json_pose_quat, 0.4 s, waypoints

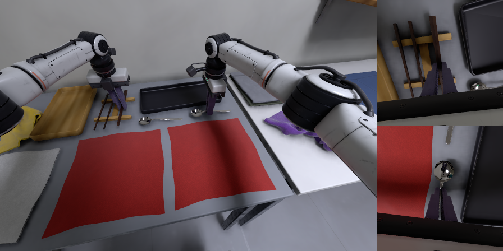R 626 -87 29, 0 0 -100, 98 18 0, 6. L 654 284 33, 9 2 -100, 13 -99 -1, 11. Base. Head 0 48. Camera 149 0 468, 67 0 -74, 0 -100 0
{"right": {"position": [0.626, -0.087, 0.029], "rotation": [0.001, 0.640, 0.768, 0.001], "gripper": 0.006}, "left": {"position": [0.654, 0.284, 0.033], "rotation": [0.006, -0.997, -0.065, -0.044], "gripper": 0.011}, "base": [0.000, 0.000, 0.000], "head": [-0.001, 0.839]}

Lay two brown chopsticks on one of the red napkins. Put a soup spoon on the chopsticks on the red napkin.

{"right": {"position": [0.625, -0.095, 0.062], "rotation": [0.000, 0.640, 0.768, 0.001], "gripper": 0.005}, "left": {"position": [0.646, 0.277, 0.065], "rotation": [0.006, -0.998, -0.044, -0.045], "gripper": 0.008}}
